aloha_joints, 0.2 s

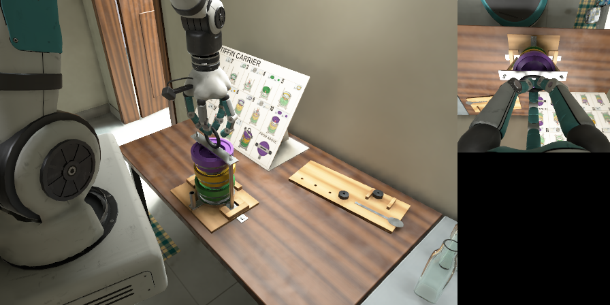R joints -38 12 126 1 42 -12, 384 261 988, 0 1 -100, 65 76 0, 25, tips 0 -10 148, 11 -2 148, 22 31 147, -8 10 148, -37 -12 147. Torso joints 708. Base. Camera 132 -368 1384, 35 74 -57, 89 -45 -3
[-0.670, 0.210, 2.191, 0.013, 0.739, -0.203, 0.16, 0.000, -0.010, 0.148, 0.011, -0.002, 0.148, 0.022, 0.031, 0.147, -0.008, 0.010, 0.148, -0.037, -0.012, 0.147, 0.708, 0.000, 0.000, 0.000]

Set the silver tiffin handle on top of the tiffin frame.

[-0.670, 0.209, 2.191, 0.013, 0.740, -0.202, 0.20, 0.000, -0.022, 0.151, 0.022, -0.007, 0.151, 0.028, 0.038, 0.148, -0.013, 0.017, 0.150, -0.048, -0.016, 0.149, 0.708, 0.000, 0.000, 0.000]
